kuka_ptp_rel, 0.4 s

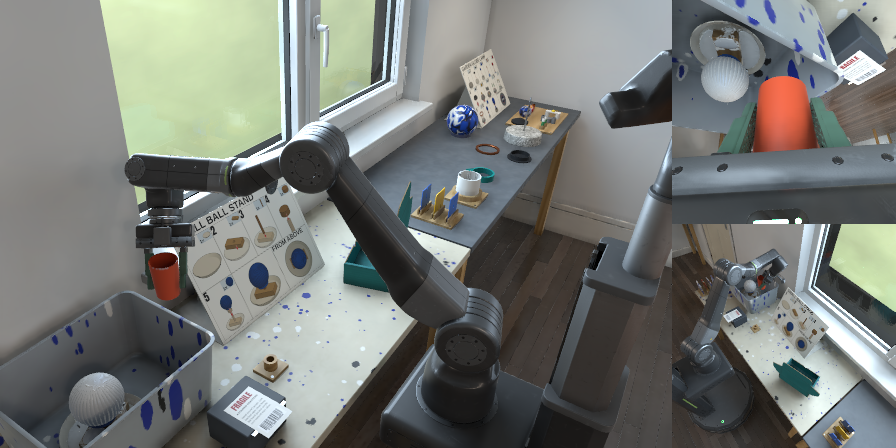R joints -16 52 44 32 98 67, 629 226 265, -36 44 -82, -77 -64 -1, 52. Torso joints 426. Base. Camera -146 806 976, 46 -72 -52, -84 -55 2

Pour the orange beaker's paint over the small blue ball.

PTP_REL {A1 7.58, A2 -4.85, A3 10.77, A4 -1.64, A5 -2.50, A6 -7.51}
GRIP(47.3)
